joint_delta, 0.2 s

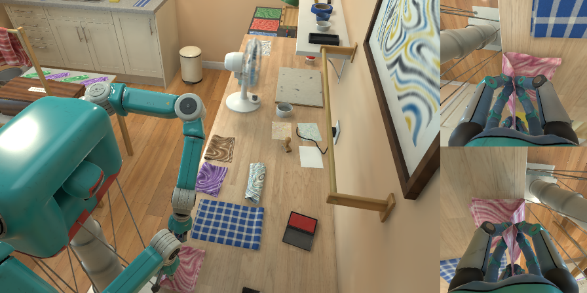R joints 44 19 -49 93 58 -103 -73, 381 -70 1005, -16 8 -98, -74 65 17, 6, tips 0 -10 122, 7 0 122, 0 9 122, -10 0 122. L joints 89 28 -108 95 101 -50 -52, 372 55 1006, -15 -11 -98, 62 76 -18, 5, tips 0 10 121, 9 0 121, 0 -9 121, -9 0 122. Torso joints 650. Base. Camera 692 -466 2011, -21 69 -69, 96 29 -1

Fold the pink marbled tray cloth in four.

R516493496449520512476494t500504498i495500497m500495497r505500498 L480492512454531479449495t500492496i488500492m500512493r514500492 B500500500
